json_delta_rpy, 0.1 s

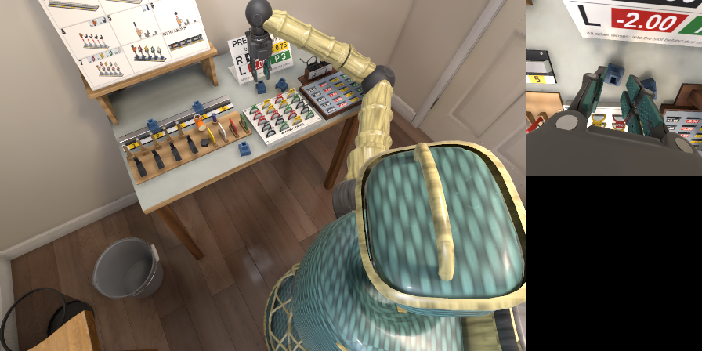R 485 -725 76, 0 1 -100, -87 -50 0, 35. Base. Camera 232 148 817, 14 -49 -86, -97 -26 -1

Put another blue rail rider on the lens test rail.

{"arm": {"position": {"x": -0.9, "y": 0.2, "z": -5.8}}}
